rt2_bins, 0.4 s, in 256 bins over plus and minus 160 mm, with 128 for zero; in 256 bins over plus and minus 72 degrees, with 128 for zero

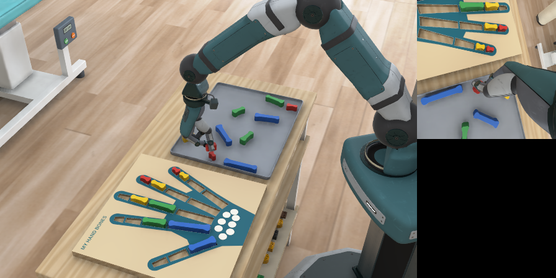R 441 -273 61, -61 3 -79, 79 -3 -61, 0, tips 45 49 118, 20 46 120, 5 41 64. Base. Camera 727 819 1001, -19 -75 -64, -97 25 0

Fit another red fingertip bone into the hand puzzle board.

0 202 155 128 128 128 102 255 128 128 128 128 128 128 128 128 128 128 128 128
